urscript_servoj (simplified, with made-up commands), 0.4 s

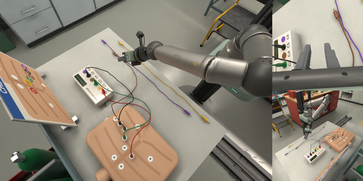R joints -22 65 -73 120 -65 -24 -13, 467 -384 115, 25 -69 -68, -88 13 -46, 27. Torso joints 534. Camera 766 24 741, -32 -32 -89, -74 67 2
servoj([-0.3874, 1.1363, -1.2780, 2.0921, -1.1398, -0.4117, -0.2321])
rq_move(193)
set_torso([0.534])

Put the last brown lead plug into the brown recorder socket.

servoj([-0.2504, 1.3978, -1.2946, 1.9829, -1.1799, -0.4619, -0.4924])
